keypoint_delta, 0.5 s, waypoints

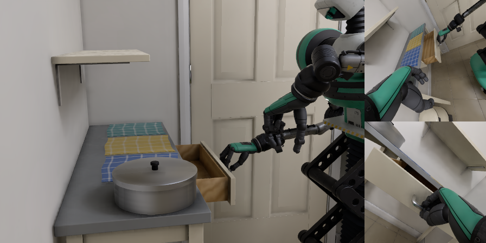R 159 472 1347, -53 85 -8, -83 -53 -16, 0, tips 16 40 124, 23 54 126, 4 53 125, -12 57 122, -27 55 110. L 241 242 864, 0 100 1, 56 1 -83, 47, tips 15 -16 125, 24 -78 125, 6 -78 125, -10 -40 66, -21 -39 60. Base. Camera 1211, 0 21 98, 100 2 0

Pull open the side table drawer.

R517499503501501497501501497t503531483i496479490m501492496r500496498l500497499 L500500502502499496502501496t500501500i500500500m500500500r500500500l500500500 B500500500
